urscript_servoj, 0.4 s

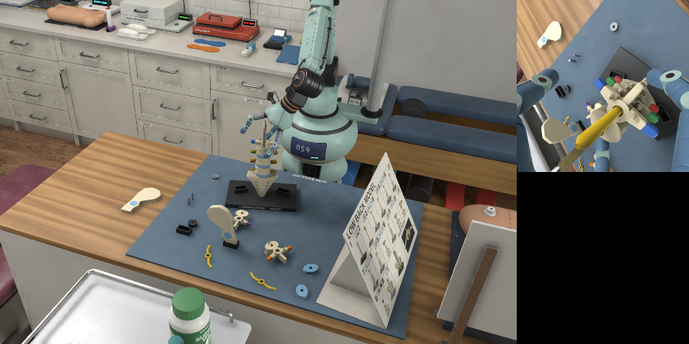R joints -6 15 114 -44 52 -71, 458 -87 234, 13 -53 -84, -26 80 -55, 107, tips 0 -62 147, 53 31 147, -54 31 147. Torso joints 321. Base. Camera 1755 341 1054, -78 -26 -57, -33 94 3
servoj([-0.1103, 0.2540, 1.9971, -0.7751, 0.9051, -1.2437])
rq_move(63)
set_thumb([0.000, -0.062, 0.147])
set_index([0.053, 0.031, 0.147])
set_middle([-0.054, 0.031, 0.147])
set_torso([0.321])
set_base([0.000, 0.000, 0.0000])

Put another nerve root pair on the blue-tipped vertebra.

servoj([-0.1335, 0.2394, 1.9943, -0.7625, 0.9303, -1.2417])
rq_move(57)
set_index([0.054, 0.031, 0.147])
set_middle([-0.055, 0.031, 0.146])
